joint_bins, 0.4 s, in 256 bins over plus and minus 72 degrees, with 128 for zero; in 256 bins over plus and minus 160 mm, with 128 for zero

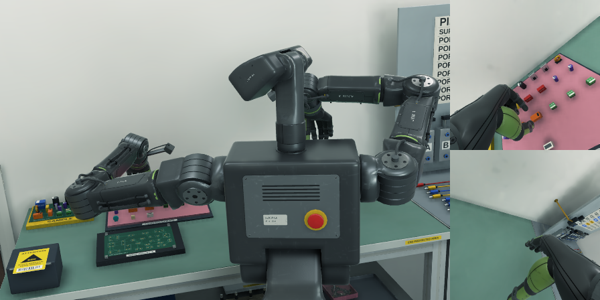R joints 113 22 -88 108 -103 99 -82, 459 -38 1053, 0 0 -100, 97 -26 0, 96, tips 15 -12 123, 21 106 124, 4 106 125, -13 107 122, -28 104 102. L joints 27 76 -19 98 59 -69 33, 485 499 889, -1 -1 -100, -95 -31 1, 11, tips 15 -28 125, 15 -65 126, 6 -43 75, -10 -40 66, -21 -39 60. Torso joints 348. Base. Camera -1153 -55 1559, 94 16 -30, 15 -99 -7

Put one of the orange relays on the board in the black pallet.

128 128 128 128 128 128 128 255 128 128 128 128 128 128 128 128 128 128 128 128 128 128 128 124 125 126 127 123 133 131 32 128 128 128 128 128 128 128 128 128 128 128 128 128 128 128 128 128 128 128
